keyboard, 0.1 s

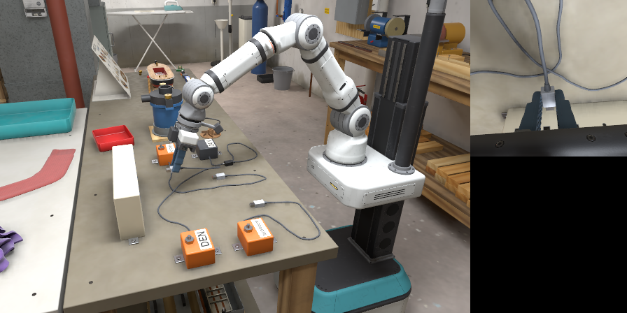R -176 512 962, -33 94 -12, 31 -1 -95, 17. Base. Camera 1414, 0 45 89, 100 0 0

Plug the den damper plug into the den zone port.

> a16 f1 w12 x17
